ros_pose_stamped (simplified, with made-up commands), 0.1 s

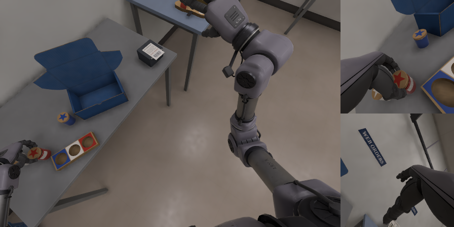R 574 -215 472, 85 20 -48, 34 48 81, 96, tips 15 -12 123, 26 105 124, 5 106 125, -16 106 122, -40 102 103. L 479 550 71, 0 0 -100, -99 -13 0, 51, tips 15 -14 125, 23 -79 125, 5 -79 125, -12 -43 55, -28 -40 51. Base. Camera 213 -18 758, 34 -11 -93, -31 -95 0
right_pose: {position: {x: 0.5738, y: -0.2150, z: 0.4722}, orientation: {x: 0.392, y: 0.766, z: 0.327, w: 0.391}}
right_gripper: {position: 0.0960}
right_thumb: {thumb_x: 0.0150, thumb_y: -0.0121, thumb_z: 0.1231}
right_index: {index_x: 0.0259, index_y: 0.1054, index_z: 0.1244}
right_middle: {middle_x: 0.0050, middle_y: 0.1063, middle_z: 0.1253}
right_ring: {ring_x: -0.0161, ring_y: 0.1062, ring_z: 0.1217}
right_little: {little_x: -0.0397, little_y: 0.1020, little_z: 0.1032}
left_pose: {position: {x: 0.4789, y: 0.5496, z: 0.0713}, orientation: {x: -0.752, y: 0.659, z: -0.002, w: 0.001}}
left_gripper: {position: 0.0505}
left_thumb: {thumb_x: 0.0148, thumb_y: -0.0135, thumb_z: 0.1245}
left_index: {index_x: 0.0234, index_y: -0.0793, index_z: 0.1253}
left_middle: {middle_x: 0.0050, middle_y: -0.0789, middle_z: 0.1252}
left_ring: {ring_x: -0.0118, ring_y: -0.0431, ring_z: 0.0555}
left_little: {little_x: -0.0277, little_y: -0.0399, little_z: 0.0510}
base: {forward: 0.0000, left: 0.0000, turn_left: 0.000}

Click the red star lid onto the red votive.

right_pose: {position: {x: 0.5738, y: -0.2148, z: 0.4723}, orientation: {x: 0.392, y: 0.766, z: 0.327, w: 0.391}}
left_pose: {position: {x: 0.4789, y: 0.5496, z: 0.0633}, orientation: {x: -0.752, y: 0.659, z: -0.001, w: 0.001}}
left_gripper: {position: 0.0518}
left_thumb: {thumb_x: 0.0147, thumb_y: -0.0130, thumb_z: 0.1245}
left_index: {index_x: 0.0234, index_y: -0.0800, index_z: 0.1252}
left_middle: {middle_x: 0.0050, middle_y: -0.0797, middle_z: 0.1251}
left_ring: {ring_x: -0.0118, ring_y: -0.0431, ring_z: 0.0554}
left_little: {little_x: -0.0275, little_y: -0.0402, little_z: 0.0516}
base: {forward: 0.0001, left: 0.0000, turn_left: 0.000}
